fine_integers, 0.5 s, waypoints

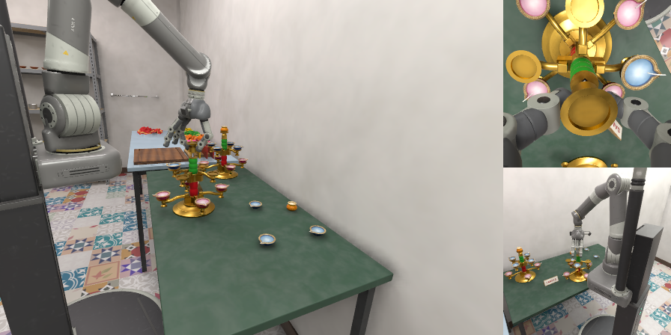R 418 -63 264, -5 8 -100, -57 82 9, 24, tips 0 -25 175, 30 95 176, 0 22 177, -30 94 176. Base. Camera -24 -896 455, 64 71 -28, 75 -66 5
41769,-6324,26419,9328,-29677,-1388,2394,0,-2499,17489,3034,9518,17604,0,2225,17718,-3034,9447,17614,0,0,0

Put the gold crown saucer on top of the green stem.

41743,-6376,25347,9308,-29616,-1656,888,0,-1719,17261,3034,9527,17596,0,746,17219,-3034,9510,17613,-1,0,-2
